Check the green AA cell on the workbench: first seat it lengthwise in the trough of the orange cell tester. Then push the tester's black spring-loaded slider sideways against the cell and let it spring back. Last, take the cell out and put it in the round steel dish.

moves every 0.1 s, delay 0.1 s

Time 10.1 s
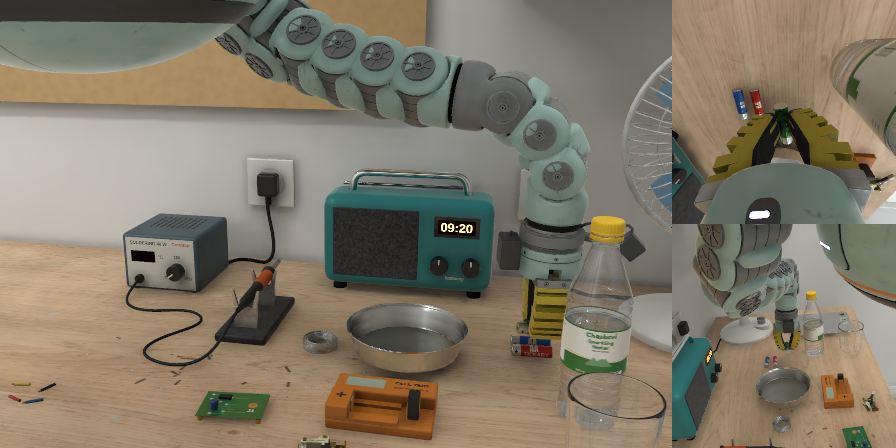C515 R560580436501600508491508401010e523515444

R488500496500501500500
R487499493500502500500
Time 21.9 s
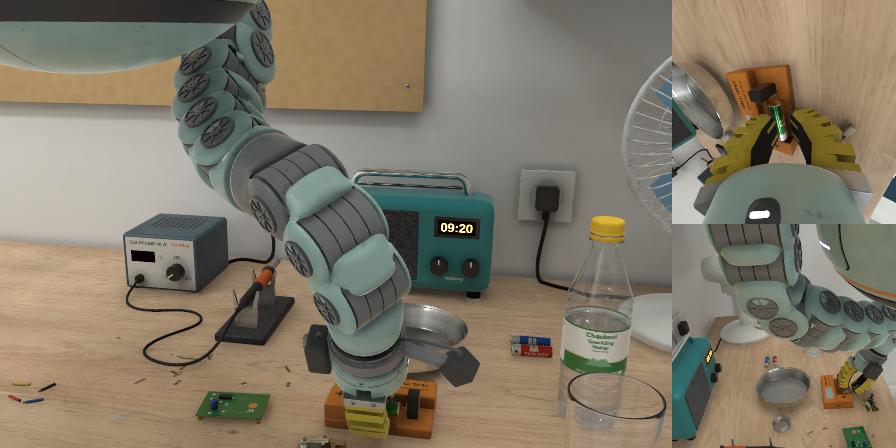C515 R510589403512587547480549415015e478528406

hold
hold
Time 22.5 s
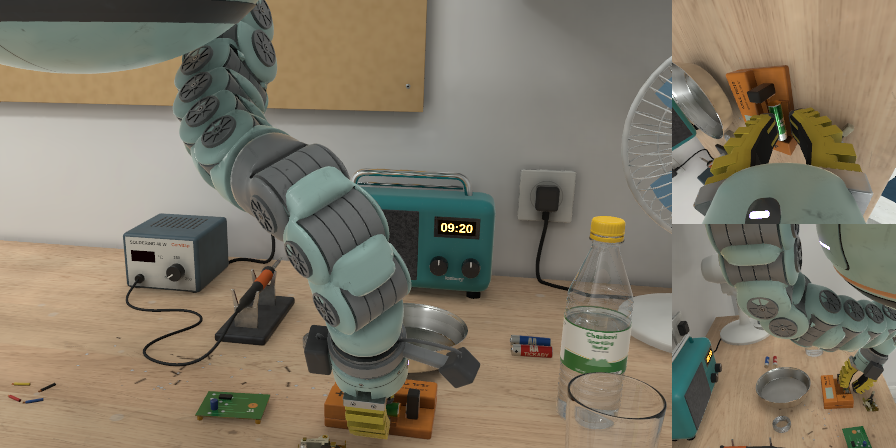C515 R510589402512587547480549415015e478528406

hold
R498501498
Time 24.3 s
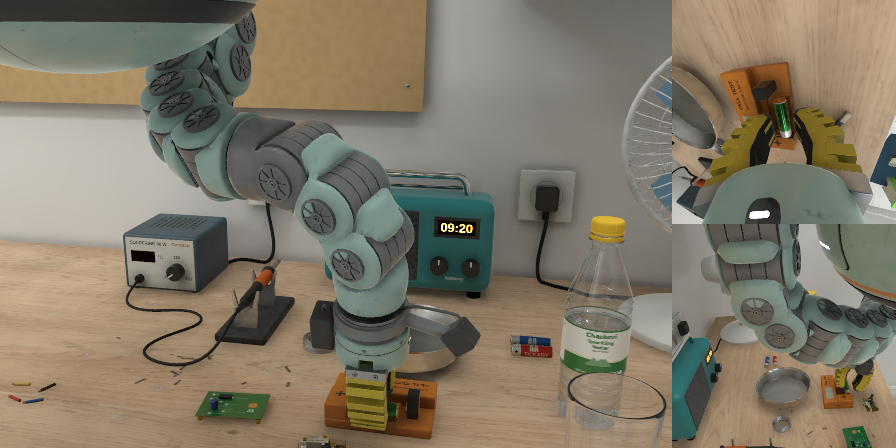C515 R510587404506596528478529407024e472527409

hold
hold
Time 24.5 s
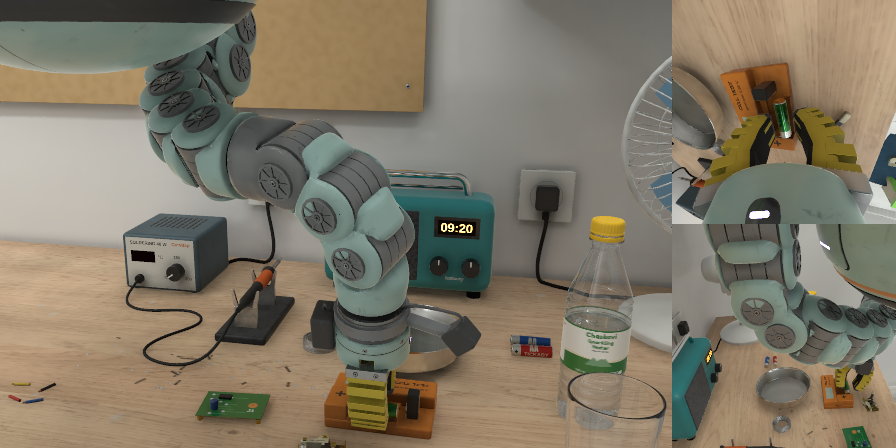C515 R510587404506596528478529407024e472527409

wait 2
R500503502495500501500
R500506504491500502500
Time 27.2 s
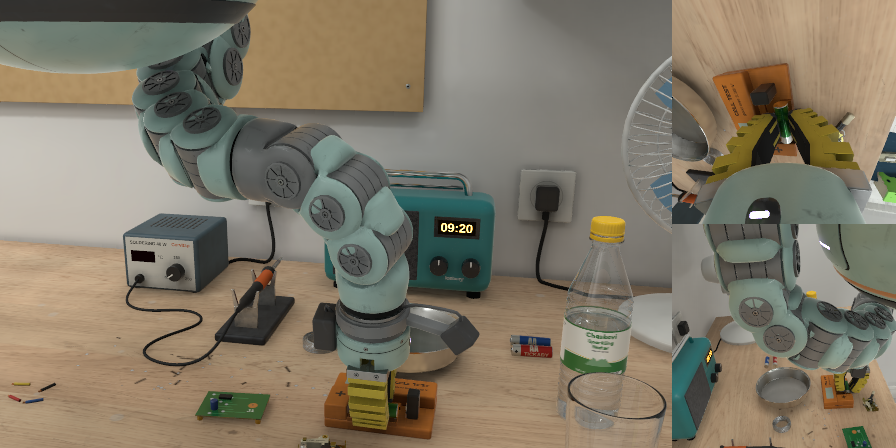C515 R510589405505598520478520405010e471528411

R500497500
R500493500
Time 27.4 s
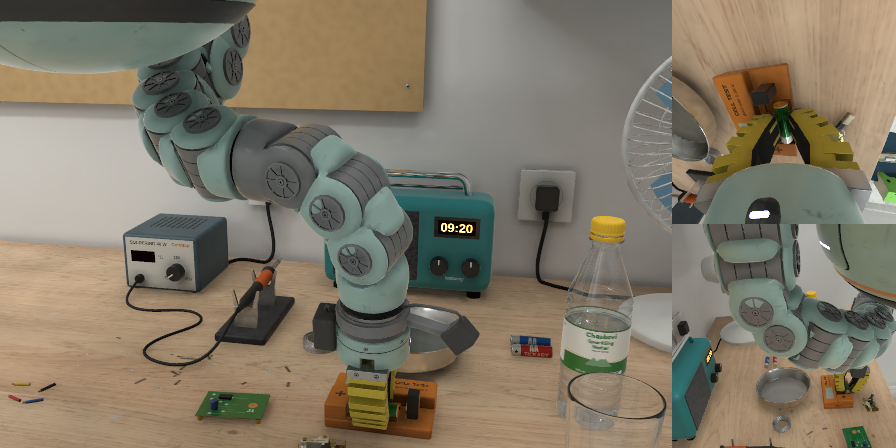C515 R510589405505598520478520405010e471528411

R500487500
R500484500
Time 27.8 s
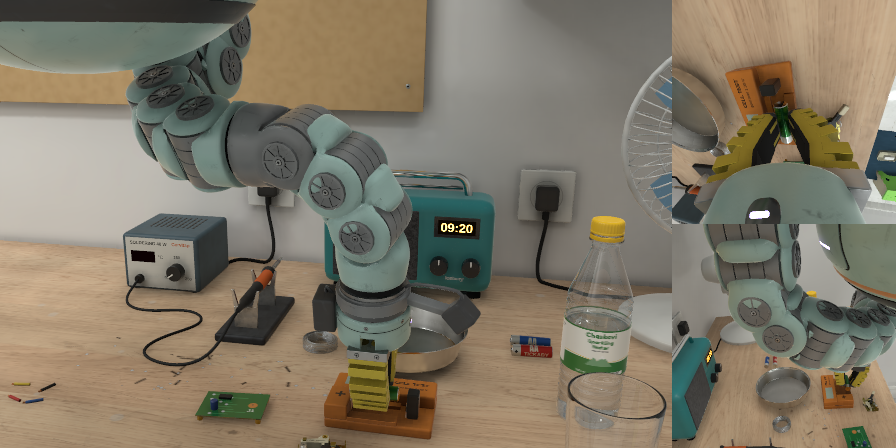C515 R510583405505598519478520405010e470525411

R500493500
R499497500
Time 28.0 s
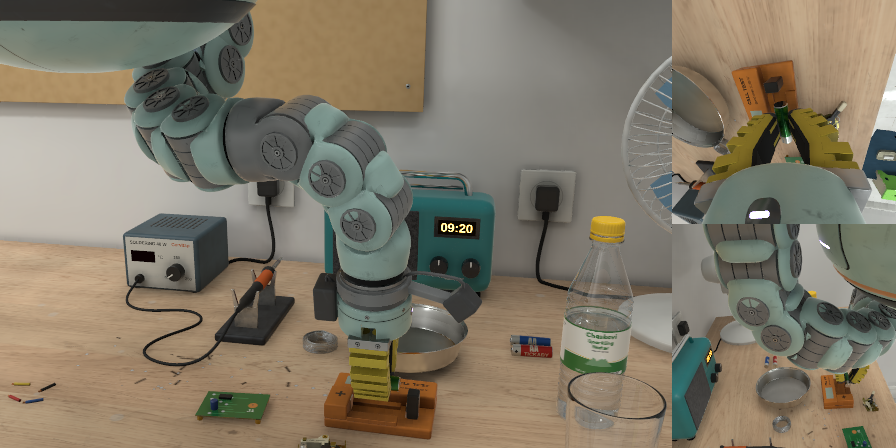C515 R510581405505598519478520405010e469525411

hold
hold
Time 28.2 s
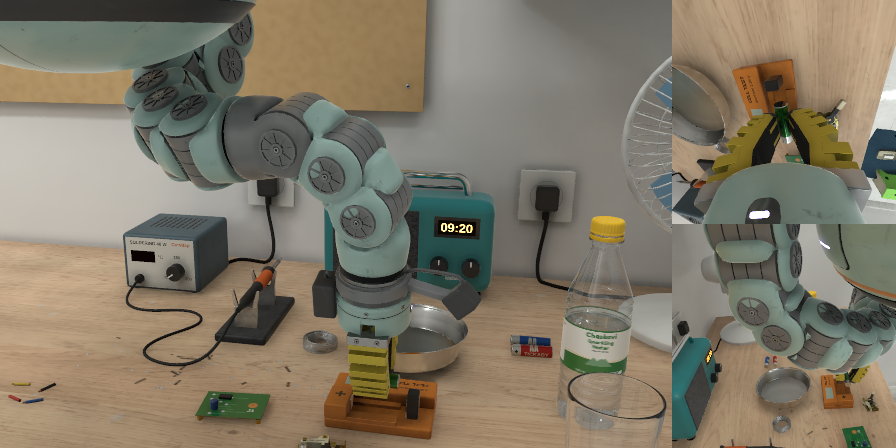C515 R510581405505598519477520405010e469525410

R504495511499500501500
R508490524497500501500
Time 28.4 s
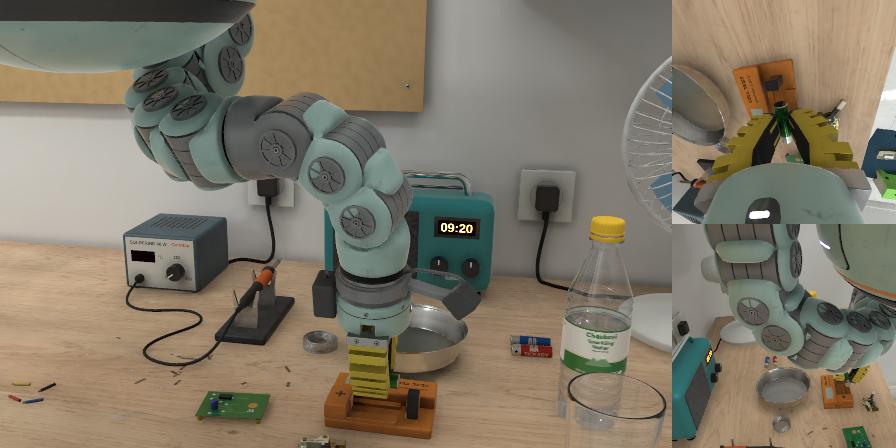C515 R510581405505598519477520405010e469525410

R511492537495499501500
R513497544494500501500
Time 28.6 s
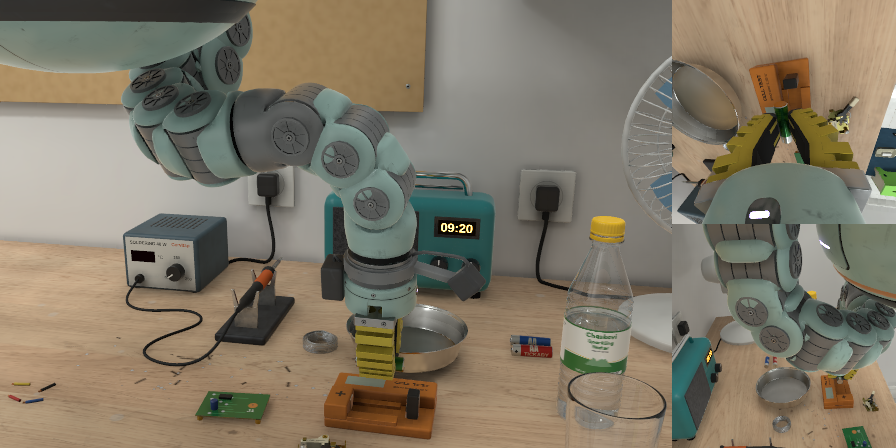C515 R512578412504599516477517404010e470524412

R516498548493500501500e516501517
R516499549493500502500e521501518
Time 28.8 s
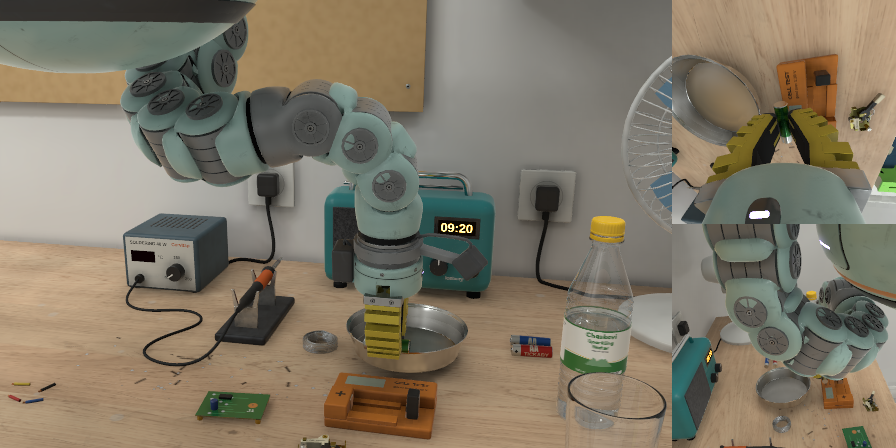C515 R515578422503599511477512403010e471525416

R515500549493500502500e526500519
R514502546494501502500e528501520
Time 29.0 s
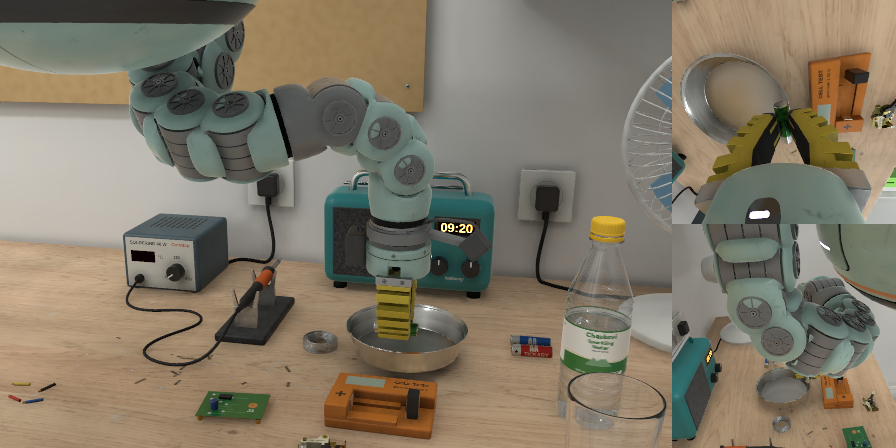C515 R518578432502600506478506403010e476525419

R511511535496500501500e522506519
R506521521497500501500e513511516
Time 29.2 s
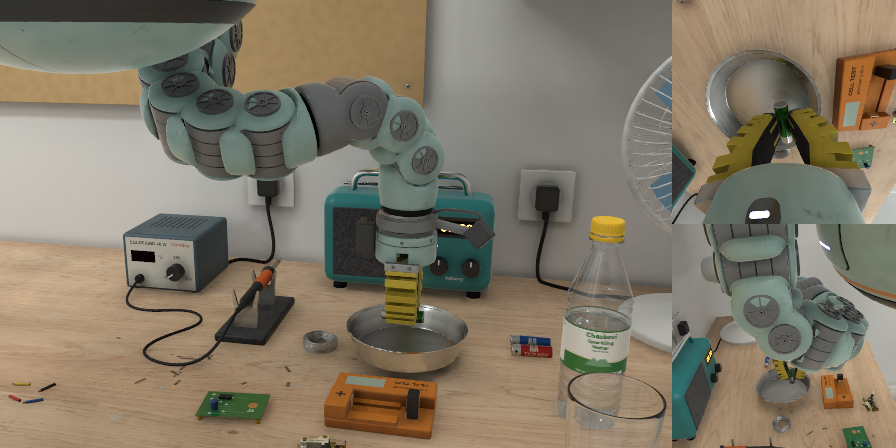C515 R521579442500600502477502403010e482525424

R502523509
R501519502
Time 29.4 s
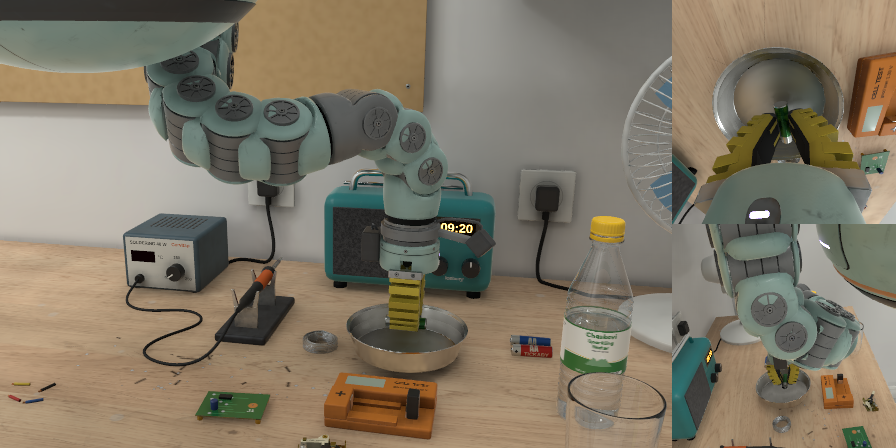C515 R522584446500600500477500403010e485527427

R499512499
R499508499
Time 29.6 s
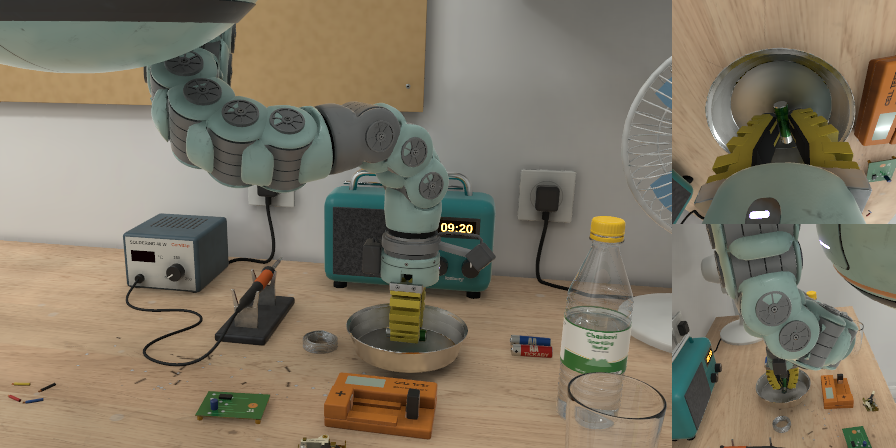C515 R523587446500600500477500403010e486529429

R500505500
R500503500
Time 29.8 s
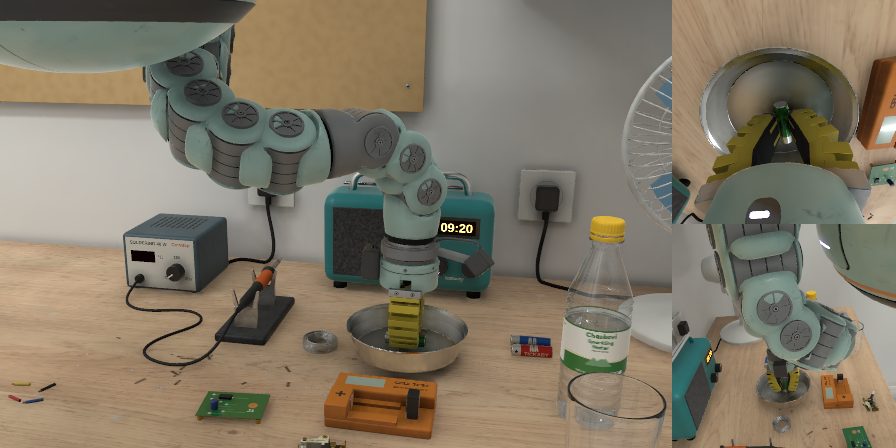C515 R522589446500600500477500403010e485530429

hold
hold
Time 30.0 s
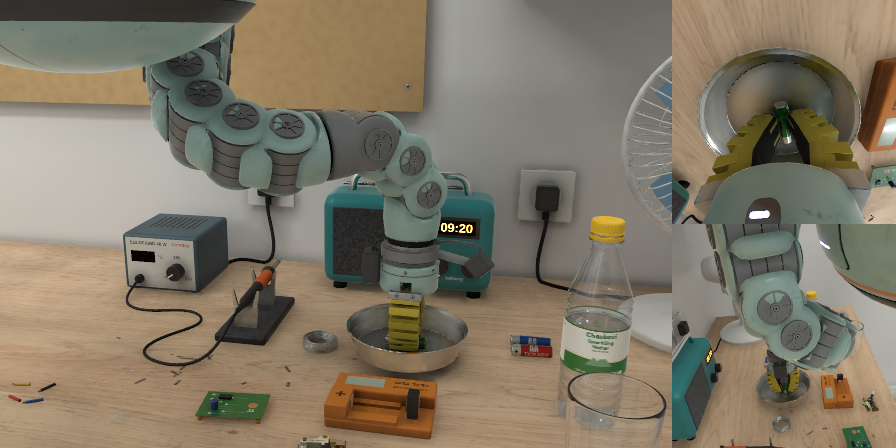C515 R522589446500600500477500403010e485530429

hold
R500500500500500500515
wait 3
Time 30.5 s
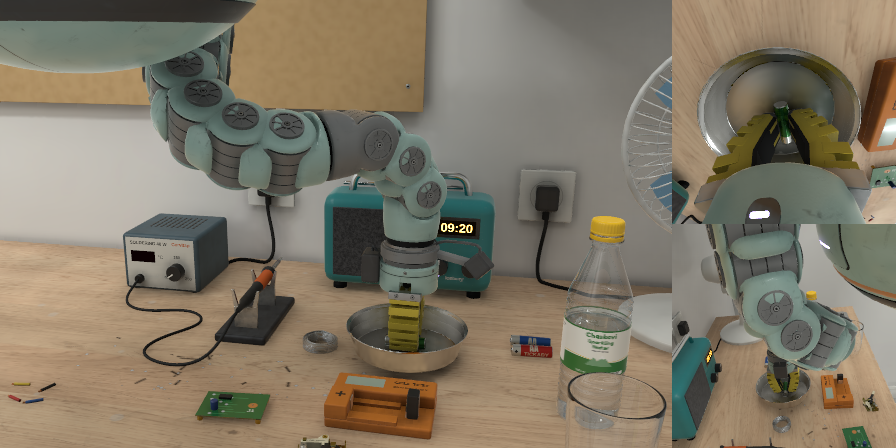C515 R522589446500600500477500403010e485530429

hold
hold
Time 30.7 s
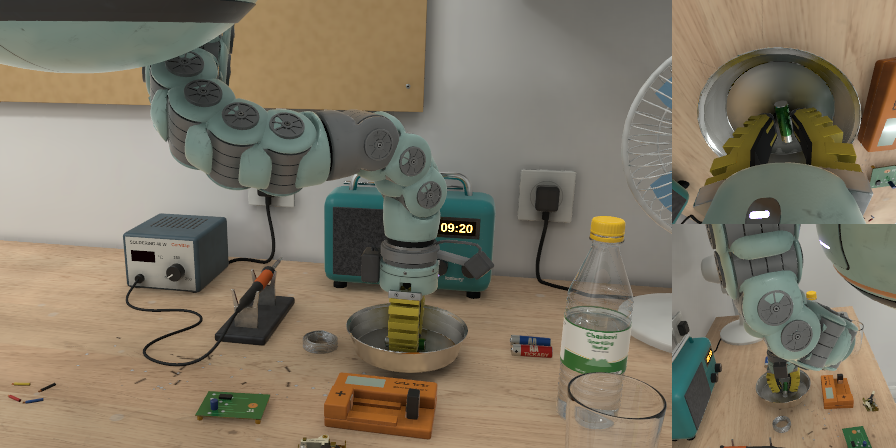C515 R522589446500600500477500403023e485530429

R500494500
R500485500
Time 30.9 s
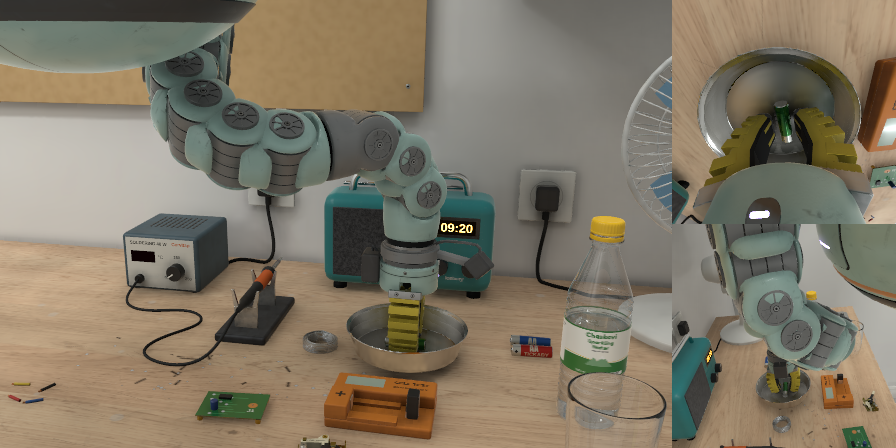C515 R522589446500600500477500403024e485530429

R501474500500500499521
R501466500e504481491
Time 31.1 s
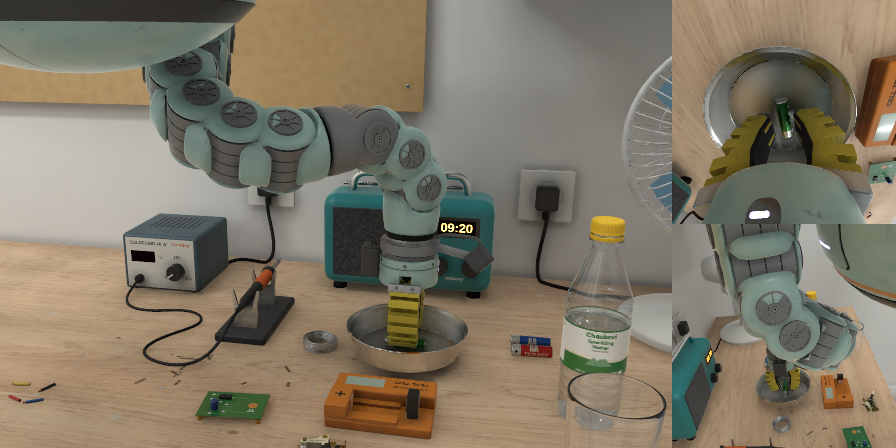C515 R522586446500600500477500403024e485529428

R501466500e507478490
R501471500
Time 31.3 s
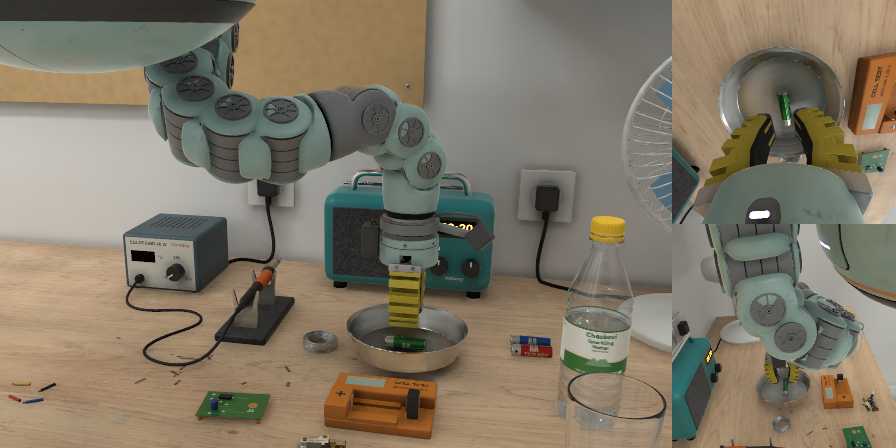C515 R522579446501600500477500403024e485525427

R500479500
R500486500e503491496
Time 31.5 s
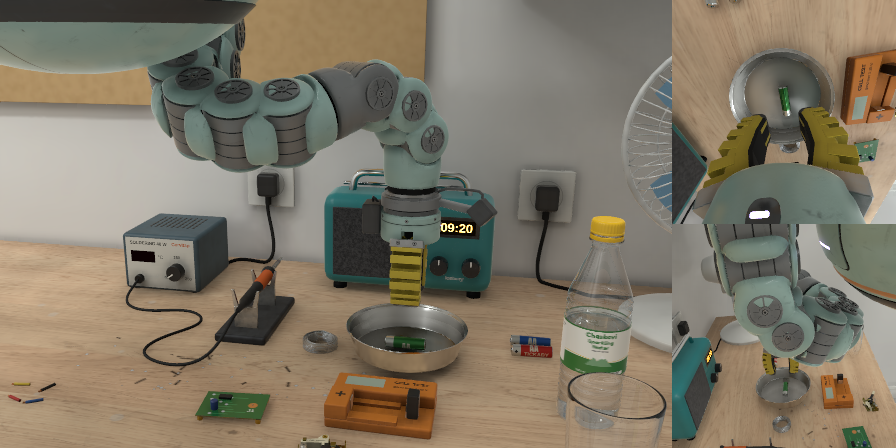C515 R522573446501600500477500403038e486522425

R500492500
R501496499
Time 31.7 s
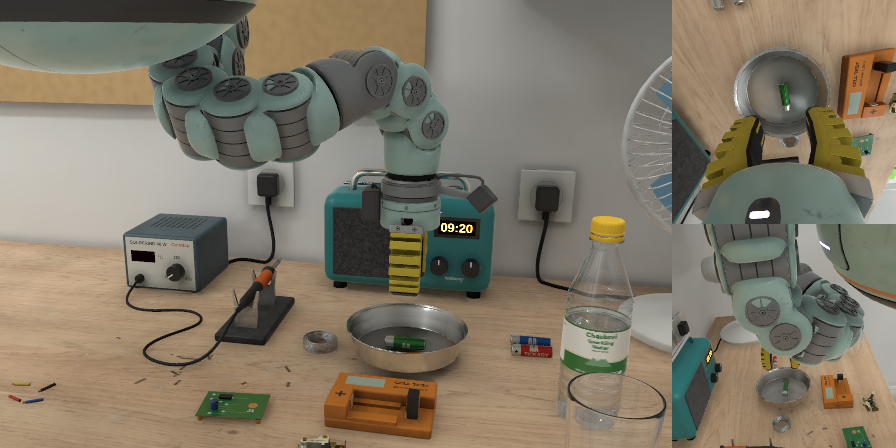C515 R522569446501600500478500403046e487520424

hold
hold
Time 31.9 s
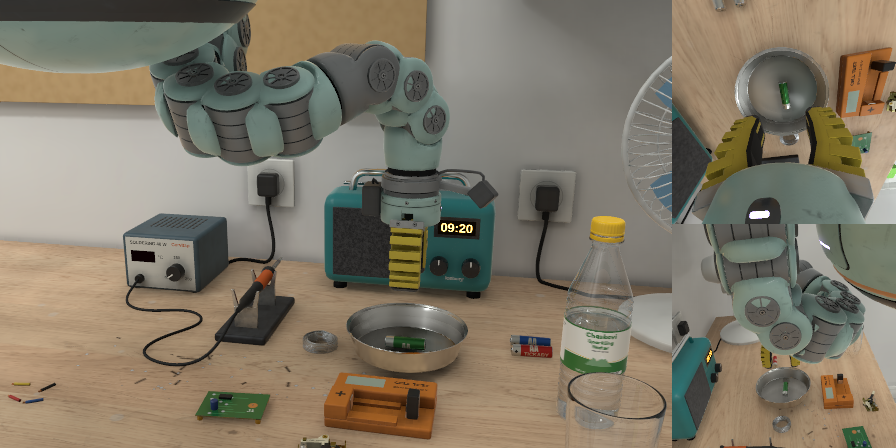C515 R522568446501600500477500403046e487519424

hold
hold
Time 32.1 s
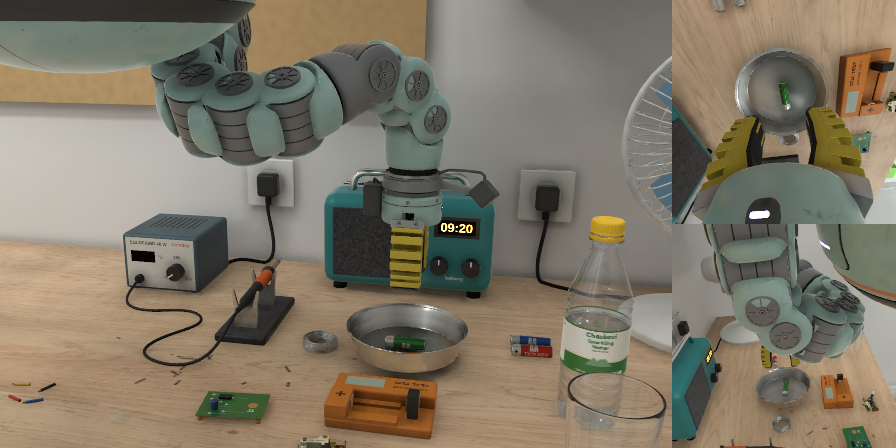C515 R522568445501600500477500403046e487519424

hold
hold
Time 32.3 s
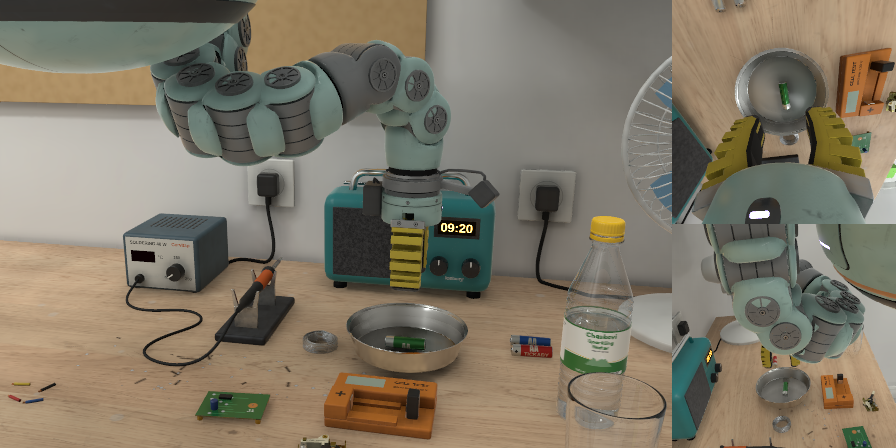C515 R522568446501600500477500403046e487519424

hold
hold
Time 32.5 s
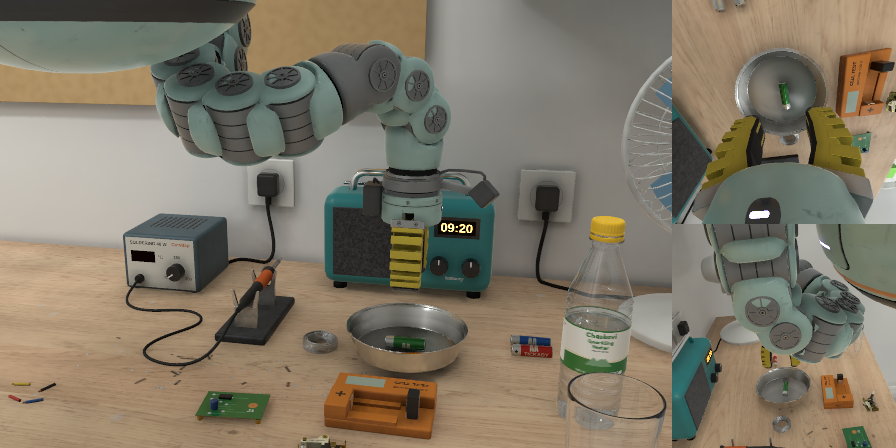C515 R522568446501600500477500403046e487519424

hold
hold
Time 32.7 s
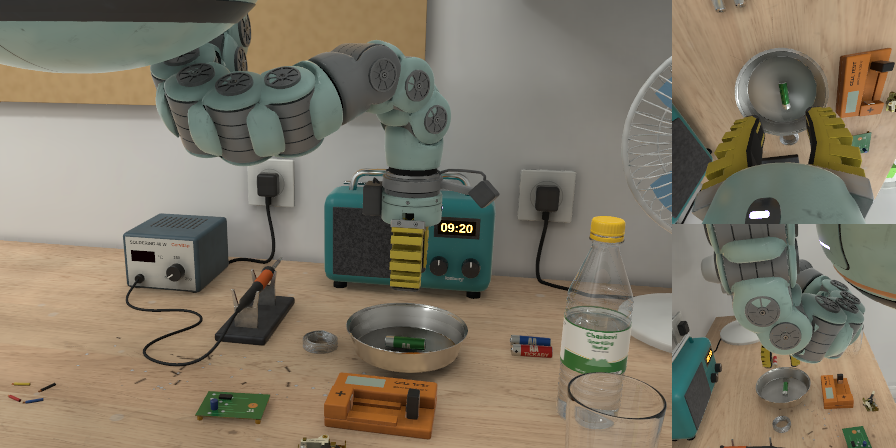C515 R522568446501600500477500403046e487519424

done
